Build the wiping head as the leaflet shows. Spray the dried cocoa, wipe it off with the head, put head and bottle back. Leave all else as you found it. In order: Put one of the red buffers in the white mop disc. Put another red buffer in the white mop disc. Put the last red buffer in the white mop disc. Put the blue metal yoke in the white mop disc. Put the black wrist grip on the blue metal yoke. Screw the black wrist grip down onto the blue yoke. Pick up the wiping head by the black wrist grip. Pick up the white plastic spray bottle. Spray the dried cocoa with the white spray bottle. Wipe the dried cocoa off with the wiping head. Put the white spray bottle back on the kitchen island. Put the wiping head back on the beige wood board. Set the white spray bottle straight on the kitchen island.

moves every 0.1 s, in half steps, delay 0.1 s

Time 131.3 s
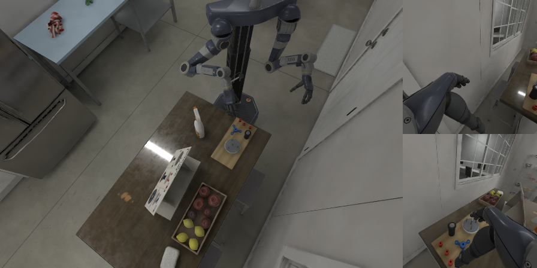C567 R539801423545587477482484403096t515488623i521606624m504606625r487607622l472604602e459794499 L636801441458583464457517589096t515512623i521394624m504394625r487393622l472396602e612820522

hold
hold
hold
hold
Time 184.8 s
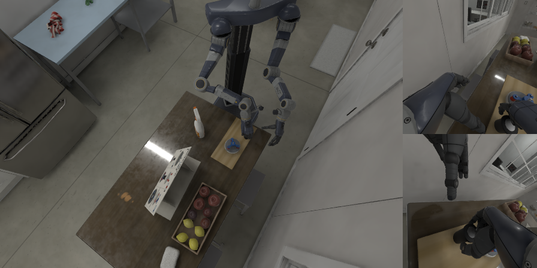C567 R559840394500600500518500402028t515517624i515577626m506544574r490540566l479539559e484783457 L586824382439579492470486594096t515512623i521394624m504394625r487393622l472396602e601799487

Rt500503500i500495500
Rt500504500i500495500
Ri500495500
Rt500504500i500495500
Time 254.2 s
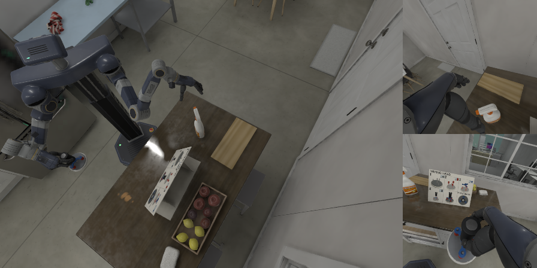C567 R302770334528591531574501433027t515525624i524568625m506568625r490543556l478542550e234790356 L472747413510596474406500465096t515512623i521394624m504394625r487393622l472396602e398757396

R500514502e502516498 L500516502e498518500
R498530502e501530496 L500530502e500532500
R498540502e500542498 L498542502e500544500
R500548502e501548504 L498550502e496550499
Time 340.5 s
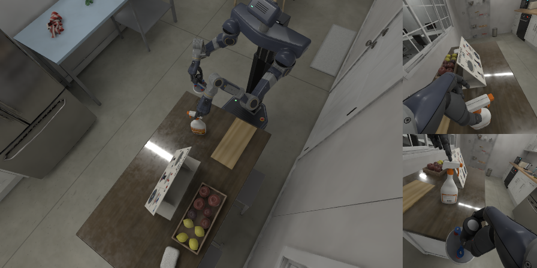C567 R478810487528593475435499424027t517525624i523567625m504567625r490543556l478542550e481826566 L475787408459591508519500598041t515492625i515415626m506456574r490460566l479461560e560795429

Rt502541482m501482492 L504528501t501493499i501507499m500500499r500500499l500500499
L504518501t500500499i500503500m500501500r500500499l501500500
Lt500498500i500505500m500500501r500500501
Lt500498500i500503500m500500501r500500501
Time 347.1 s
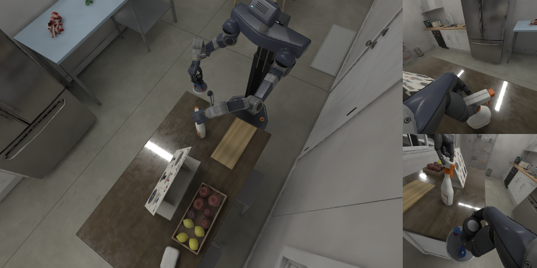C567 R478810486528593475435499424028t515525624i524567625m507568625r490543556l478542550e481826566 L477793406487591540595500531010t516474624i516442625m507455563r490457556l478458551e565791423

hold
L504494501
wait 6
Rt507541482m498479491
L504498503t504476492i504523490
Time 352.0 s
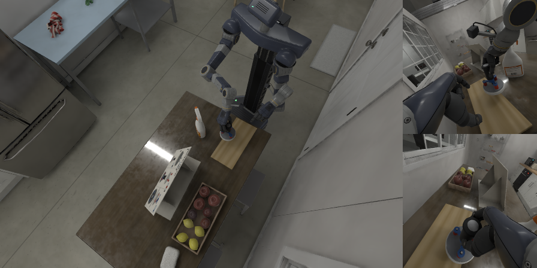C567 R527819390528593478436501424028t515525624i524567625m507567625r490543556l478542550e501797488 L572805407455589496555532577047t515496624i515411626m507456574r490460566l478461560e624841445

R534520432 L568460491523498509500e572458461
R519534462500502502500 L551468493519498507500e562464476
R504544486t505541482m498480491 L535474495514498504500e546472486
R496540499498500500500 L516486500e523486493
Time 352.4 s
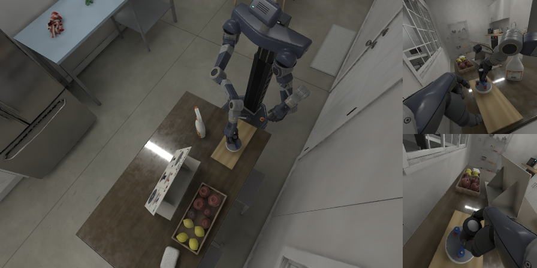C567 R535826377527594478435501424028t515525624i524567625m507568625r490543556l478542550e512794482 L586798405448585509551522583047t515496624i515411626m507456574r490460566l478461560e638833439

R495526503 L504494503502500500500
R497510504 L499498504
R497502504
hold
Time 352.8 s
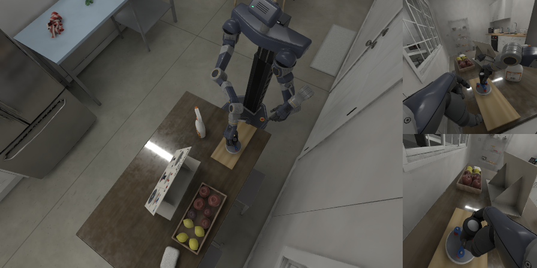C567 R534831376528593477436500424027t516525624i524567625m505567625r490543556l478542550e512796483 L587797405448585511551521583047t515496624i515411626m507456574r490460566l478461560e638833439

R497502504
hold
hold
L495498503
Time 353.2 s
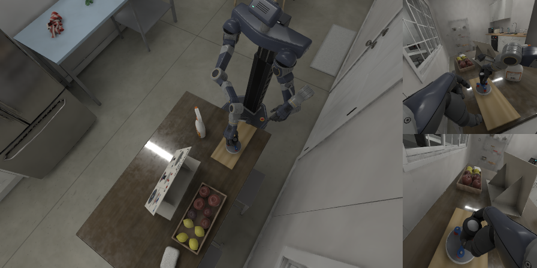C567 R535831376527593477436500424027t516524624i524566625m505567625r490543556l478542550e512796483 L587797405448585511551521583047t515496624i515411626m507456574r490460566l478461560e638833439

L493498505
L493498505
hold
hold
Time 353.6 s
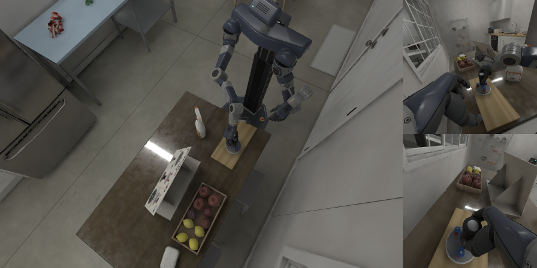C567 R534831376527593477436500424027t516524624i524566625m505567625r490543556l478542550e512796483 L586797405448585511551521583047t515496624i515411626m507456574r490460566l478461560e638833439

L499500504
hold
R499496504500500500500
hold
hold
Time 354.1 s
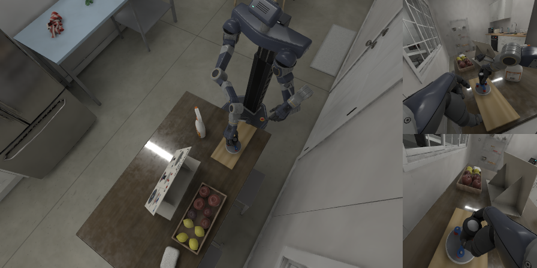C567 R534831376527594477436500423027t516525624i524567625m505567625r490543556l478542550e512796483 L586797405448585511551521583047t515496624i515411626m507456574r490460566l478461560e638833439

hold
Rt503541482
hold
hold
hold
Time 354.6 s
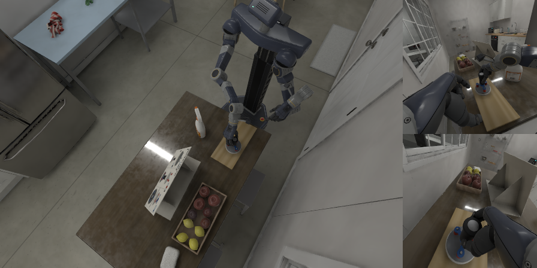C567 R534831376527593477436500424027t516525624i524566625m505567625r490543556l478542550e512796483 L586797405448585511551521583047t515496624i515411626m507456574r490460566l478461560e638833439

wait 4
R499498504t502534488i497483494m501484494
R499500504t500513497i499493498m501494498
R497502504t500499500i500501500m500501500
Rt500499500i500502500m499502500
Rt500498499i500503500m499503500
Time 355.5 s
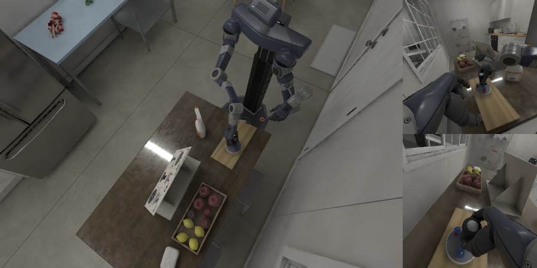C567 R534831376527593477436500423031t516522624i524567625m505568625r490543556l478542550e512796483 L586797405448585511551521583047t515496624i515411626m507456574r490460566l478461560e638833439

Rt500498499i500504500m499504500
Rt499490499i500512500m500511500r500499502l500499501
Rt499481500i500519501m501518500r500498506l501498505
Rt499481500i500520501m501519500r500499505l500498504
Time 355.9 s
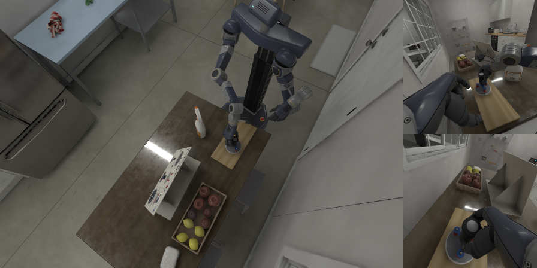C567 R534832376527594477436500424046t515515624i524576625m505576625r490542557l478541551e512796483 L586797405448585511551521583047t515496624i515411626m507456574r490460566l478461560e638833439

Rt500489500i500511500m501512500r500499503l501499506
Rt500497501r500498503
Rt500501501i500501500r500498504l501500504
Rt500501500r500499503l500500502
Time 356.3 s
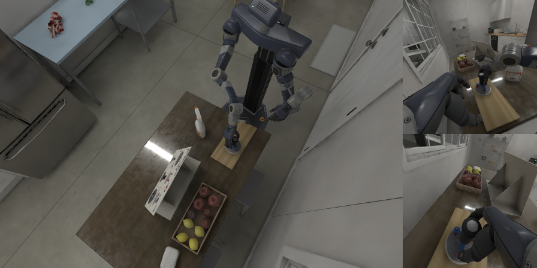C567 R534832376527593477436500424076t515501624i524591625m506591625r490540562l479539558e512796483 L586797405448585511551521583047t515496624i515411626m507456574r490460566l478461560e638833439

Rr500500502
Rr500501501
Rr500501501
Rr500501501
hold
R499496504
R499474504
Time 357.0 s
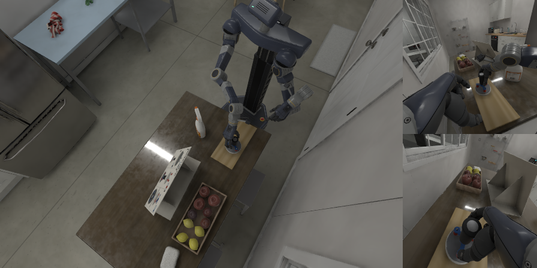C567 R534831376527593477436500424075t515502624i524592626m506591625r490540566l478539559e512796483 L586797405448585511551521583047t515496624i515411626m507456574r490460566l478461560e638833439

R499448504
R497418508502498502500
R494400517503494506500
R486406546503482519500
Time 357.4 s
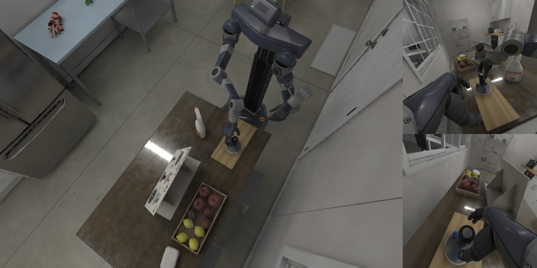C567 R533815377526594479437500422075t515502624i524592626m506591625r490540566l478539559e511789482 L586797405448585511551521583047t515496624i515411626m507456574r490460566l478461560e638833439

R473428577506470533500e438484522
R477452598507468537500e429494533
R489472610508472531500e434506537
R496494615503492506500e439530544
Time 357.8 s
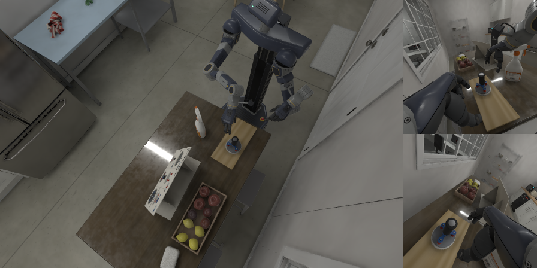C567 R528803397505599486457489410075t515501624i524592626m506591625r490540566l478539559e497788488 L586797405448585511551521583047t515496624i515411626m507456574r490460566l478461560e638833439

R497508613499516480500
R488508599496526469500
R482506584496528469500
R483504568498522473500
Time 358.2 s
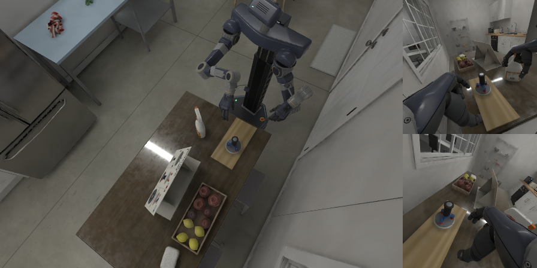C567 R526804418520596480442495419075t515501624i524592626m506591625r490540566l478539559e487800499 L586797405448585511551521583047t515496624i515411626m507456574r490460566l478461560e638833439

R487504551499516480500
R492502529499510490500
R498500512
hold
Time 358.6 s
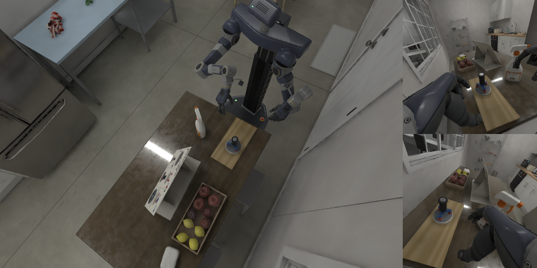C567 R524805425527593477435500424075t515501624i524592626m506591625r490540566l478539559e485804503 L586797405448585511551521583047t515496624i515411626m507456574r490460566l478461560e638833439

hold
hold
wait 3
R497500504
hold
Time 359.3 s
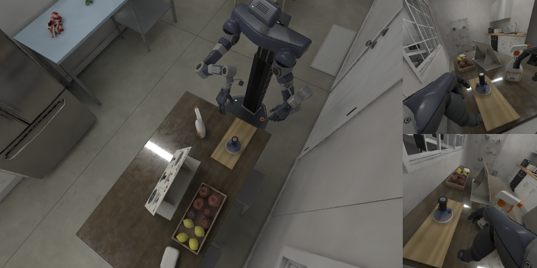C567 R525805425527594477435500424075t515501624i524592626m506591625r490540566l478539559e485804503 L586797405448585511551521583047t515496624i515411626m507456574r490460566l478461560e638833439

hold
hold
hold
hold
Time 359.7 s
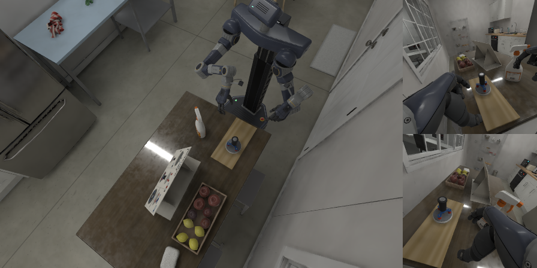C567 R524805425527594477435500424075t515501624i524592626m506591625r490540566l478539559e485804503 L586797405448585511551521583047t515496624i515411626m507456574r490460566l478461560e638833439

hold
hold
hold
hold
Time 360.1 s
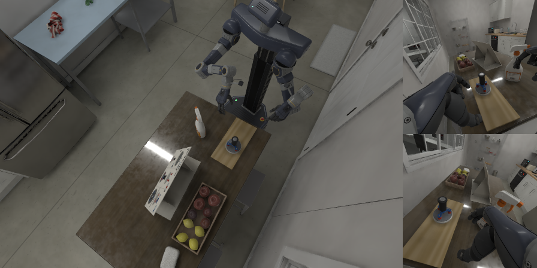C567 R524805425527594477435500424075t515501624i524592626m506591625r490540566l478539559e485804503 L586797405448585511551521583047t515496624i515411626m507456574r490460566l478461560e638833439

done
